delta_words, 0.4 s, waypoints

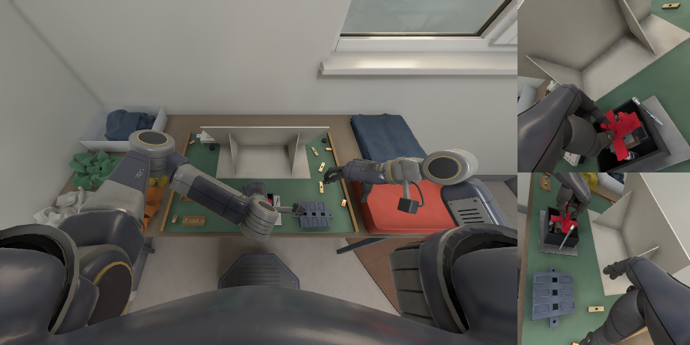R 266 485 240, 0 100 0, -82 0 57, 96, tips 16 -12 123, 23 106 124, 6 106 125, -10 40 66, -21 39 59. L 0 571 236, -4 100 6, 7 6 -100, 0, tips 16 -37 124, 16 -56 125, 7 -45 63, -10 -43 56, -22 -42 50. Base. Head 0 58. Camera 1473, 0 85 53, 100 0 0

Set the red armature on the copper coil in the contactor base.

R right 0t499501500i499500500m500500500r500501499l500500500 L right 1 down 3t504480492i504520491m500500501r500500500l501500501 B500500500
